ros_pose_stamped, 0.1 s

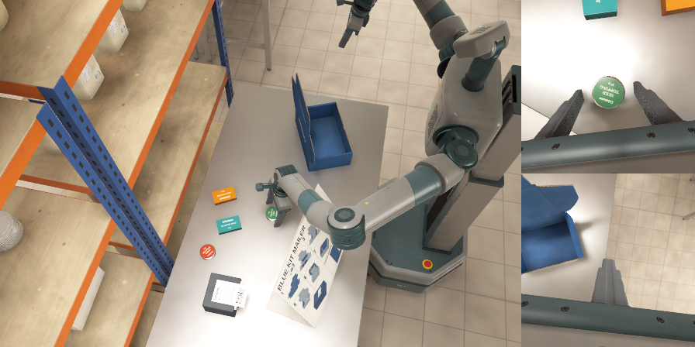R 496 -270 323, 26 0 -97, 0 -100 0, 0. L 634 367 22, 17 10 -98, 50 -87 0, 92. Base. Camera 419 1122 1626, 16 -49 -86, -97 -24 -5
right_pose: {position: {x: 0.4956, y: -0.2695, z: 0.3234}, orientation: {x: -0.992, y: 0.000, z: -0.130, w: 0.000}}
right_gripper: {position: 0.0000}
left_pose: {position: {x: 0.6339, y: 0.3667, z: 0.0216}, orientation: {x: -0.961, y: -0.258, z: -0.098, w: 0.026}}
left_gripper: {position: 0.0920}
base: {forward: 0.0000, left: 0.0000, turn_left: 0.000}

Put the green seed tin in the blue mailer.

right_pose: {position: {x: 0.4953, y: -0.2697, z: 0.3235}, orientation: {x: -0.992, y: 0.000, z: -0.130, w: 0.000}}
left_pose: {position: {x: 0.6335, y: 0.3661, z: 0.0166}, orientation: {x: -0.961, y: -0.258, z: -0.099, w: 0.026}}
base: {forward: 0.0000, left: -0.0001, turn_left: 0.000}
